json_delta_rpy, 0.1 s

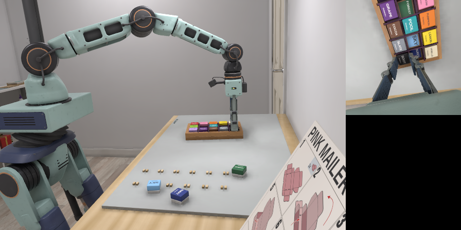R 634 293 61, 0 0 -100, -11 99 0, 35. Base. Camera 703 -858 401, -26 94 -24, 97 25 -8

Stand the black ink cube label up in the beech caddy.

{"arm": {"grip": 0.35}}
